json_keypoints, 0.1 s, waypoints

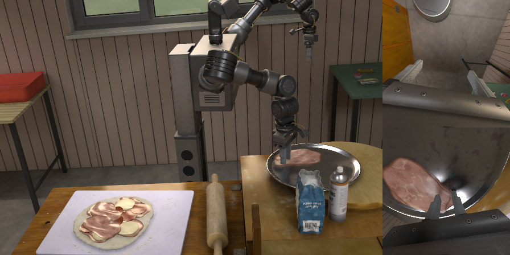R 370 -519 163, 1 2 -100, -42 -91 -3, 27. L 478 296 308, 0 0 -100, 0 100 0, 110. Base. Camera 378 -1933 978, -22 88 -43, 98 20 -9
{"right": {"points": [368.2, -522.0, 282.8, 379.7, -497.8, 163.5, 360.1, -540.3, 162.1]}, "left": {"points": [478.0, 296.4, 428.2, 477.9, 361.3, 308.2, 478.0, 231.3, 308.2]}, "base": [0.0, 0.0, 0.000]}

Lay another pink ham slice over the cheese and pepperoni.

{"right": {"points": [366.9, -523.1, 275.7, 379.2, -499.2, 156.5, 358.1, -541.0, 155.1]}, "left": {"points": [478.6, 296.3, 428.8, 478.5, 361.3, 308.8, 478.6, 231.3, 308.9]}, "base": [-0.4, 0.2, 0.001]}
